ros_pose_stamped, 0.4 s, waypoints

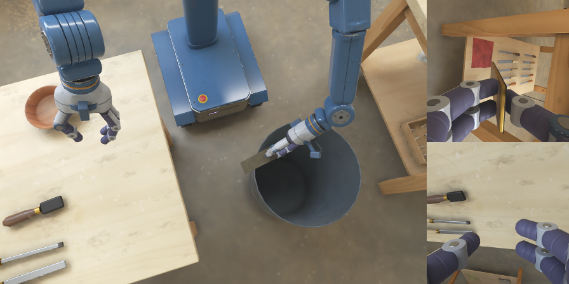R 569 -405 1127, 30 -30 -91, 13 95 -27, 33, tips 0 -26 146, 12 25 147, -12 25 147. L 671 12 821, 17 -73 -66, 6 -66 74, 0, tips 0 9 145, 12 -6 146, -12 -6 146. Camera 795 -213 1733, -22 7 -97, 29 96 0
right_pose: {position: {x: 0.5694, y: -0.4047, z: 1.1275}, orientation: {x: 0.042, y: 0.975, z: -0.146, w: 0.161}}
right_gripper: {position: 0.0333}
right_thumb: {thumb_x: 0.0000, thumb_y: -0.0258, thumb_z: 0.1457}
right_index: {index_x: 0.0115, index_y: 0.0247, index_z: 0.1465}
right_middle: {middle_x: -0.0115, middle_y: 0.0245, middle_z: 0.1466}
left_pose: {position: {x: 0.6711, y: 0.0119, z: 0.8210}, orientation: {x: 0.910, y: 0.063, z: 0.064, w: 0.405}}
left_gripper: {position: 0.0000}
left_thumb: {thumb_x: 0.0000, thumb_y: 0.0090, thumb_z: 0.1450}
left_index: {index_x: 0.0115, index_y: -0.0060, index_z: 0.1458}
left_middle: {middle_x: -0.0115, middle_y: -0.0063, middle_z: 0.1461}

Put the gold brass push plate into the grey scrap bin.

right_pose: {position: {x: 0.5693, y: -0.4046, z: 1.1276}, orientation: {x: 0.042, y: 0.975, z: -0.146, w: 0.161}}
right_thumb: {thumb_x: 0.0000, thumb_y: -0.0258, thumb_z: 0.1458}
right_index: {index_x: 0.0115, index_y: 0.0250, index_z: 0.1472}
right_middle: {middle_x: -0.0115, middle_y: 0.0243, middle_z: 0.1467}
left_pose: {position: {x: 0.6929, y: 0.1068, z: 0.7069}, orientation: {x: 0.956, y: 0.098, z: 0.114, w: 0.252}}
left_thumb: {thumb_x: 0.0000, thumb_y: -0.0150, thumb_z: 0.1310}
left_index: {index_x: 0.0115, index_y: 0.0118, index_z: 0.1370}
left_middle: {middle_x: -0.0115, middle_y: 0.0117, middle_z: 0.1370}
